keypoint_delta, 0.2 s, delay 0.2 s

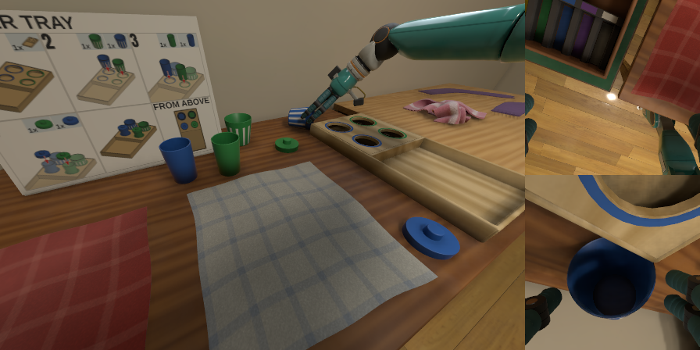R 160 200 589, -57 78 25, -41 0 -91, 88, tips 0 -52 146, 12 53 147, -12 53 147. L -418 42 -178, 0 100 0, 71 0 71, 126, tips 0 75 145, 12 -74 147, -12 -74 147. Base. Head -45 38. Camera 260, 0 62 79, 100 0 0

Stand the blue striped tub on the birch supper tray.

R486521505503499505499499497t500499500i500499500m500500500 L500500500
